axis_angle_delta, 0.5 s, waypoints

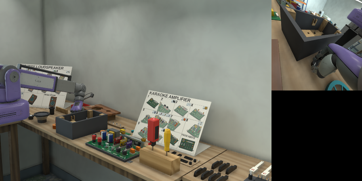R 586 70 18, 9 -15 -98, -85 -53 0, 15, tips 16 32 121, 24 62 123, 6 61 123, -8 30 75, -18 32 67. Base. Camera -577 -1536 646, 71 67 -21, 69 -72 3

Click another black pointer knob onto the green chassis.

position: 0.0 0.0 2.0; gripper: 0.0; thumb: 0.3 2.6 -1.1; index: -0.3 -1.6 -0.5; middle: -0.1 -1.3 -0.7; ring: 0.0 -0.2 -0.7; little: 0.2 -0.1 -0.7
base: 0.0 0.0 0.0
